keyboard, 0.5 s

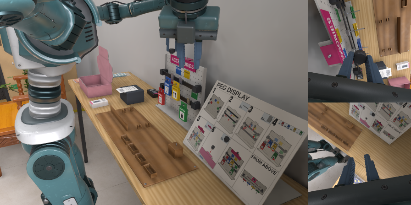R 79 134 544, 11 91 40, 96 1 -28, 22. L 82 220 1151, -1 100 -2, -100 -1 -2, 27. Base. Camera 574, 0 39 92, 100 0 0

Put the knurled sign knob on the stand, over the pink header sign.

L> d60 w33 q33 x27
